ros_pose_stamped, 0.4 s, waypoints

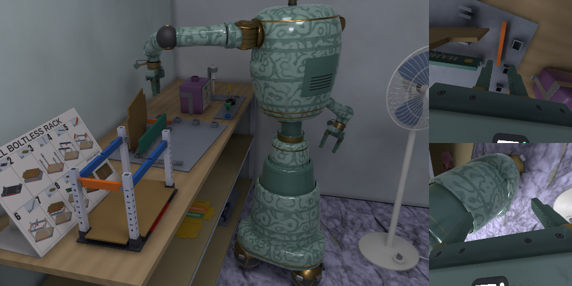R 77 -342 599, -1 49 -87, 1 -87 -49, 110. L 427 499 974, -1 0 -100, 70 -72 -1, 29. Base. Camera -1336 1178 1566, 79 -45 -42, -50 -87 -2
right_pose: {position: {x: 0.0769, y: -0.3422, z: 0.5990}, orientation: {x: -0.967, y: -0.004, z: 0.002, w: 0.255}}
right_gripper: {position: 0.1100}
left_pose: {position: {x: 0.4267, y: 0.4986, z: 0.9740}, orientation: {x: -0.927, y: -0.376, z: 0.004, w: 0.001}}
left_gripper: {position: 0.0290}
base: {forward: 0.0000, left: 0.0000, turn_left: 0.000}

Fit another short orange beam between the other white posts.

right_pose: {position: {x: 0.0771, y: -0.3420, z: 0.5993}, orientation: {x: -0.967, y: -0.004, z: 0.002, w: 0.255}}
left_pose: {position: {x: 0.4270, y: 0.4981, z: 0.8246}, orientation: {x: -0.911, y: -0.413, z: -0.002, w: 0.001}}
